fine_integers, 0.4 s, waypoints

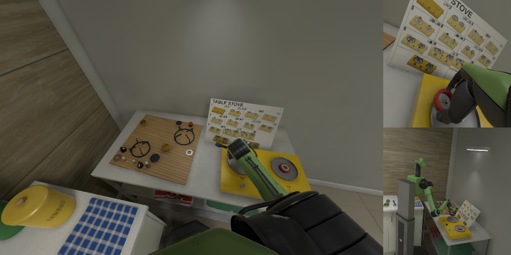R 405 -355 960, 0 0 -100, 64 -77 0, 30, tips 15 15 124, 15 76 125, 6 45 63, -10 43 56. Base. Head -18 48. Camera 125 -25 1585, 64 -21 -74, -31 -95 0
40522,-35479,96012,29562,10625,48,3022,1544,1518,12436,1522,7599,12521,650,4480,6270,-1027,4316,5573,0,0,0,-3152,8382

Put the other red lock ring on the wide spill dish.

40544,-35410,96098,29557,10624,34,1500,1613,3297,12159,1707,5794,12152,648,4482,6262,-1026,4323,5575,0,0,-1050,-3149,8382
